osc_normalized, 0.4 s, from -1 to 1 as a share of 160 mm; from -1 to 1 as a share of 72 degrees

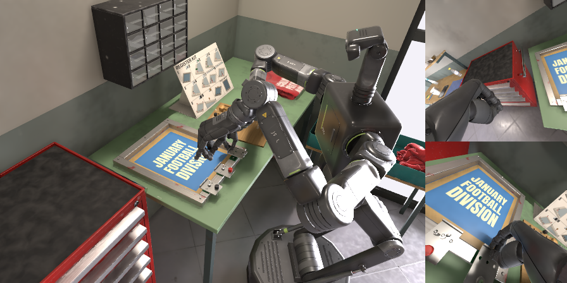R 414 -175 73, -13 10 -99, 87 -47 -16, 0, tips 15 39 124, 23 54 125, 7 54 125, -10 43 56, -22 42 51. L 502 255 401, 0 0 -100, -100 0 0, 0, tips 13 -48 121, 21 -45 123, 5 -51 125, -12 -51 122, -28 -88 110. Base. Camera 515 948 975, -1 -79 -61, -100 -2 5

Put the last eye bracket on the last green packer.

[-0.001, 0.000, -0.032, 0.000, 0.000, 0.000, 1.00, 0.000, 0.000, 0.000, 0.000, 0.000, 0.000, 0.000, 0.000, 0.000, 0.000, 0.000, 0.000, 0.000, 0.000, 0.000, 0.000, 0.000, 0.000, 0.000, 0.000, 0.000, 0.99, 0.000, 0.000, 0.000, 0.000, 0.000, 0.000, 0.000, 0.000, 0.000, 0.000, 0.000, 0.000, 0.000, 0.000, 0.000, 0.000, 0.000, 0.000]
